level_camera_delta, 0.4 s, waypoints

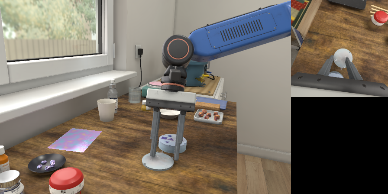R 63 291 527, -10 92 -37, -97 0 26, 50. Camera 314, 1 26 97, 100 -4 0

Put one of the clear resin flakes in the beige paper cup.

R496474505500500500498
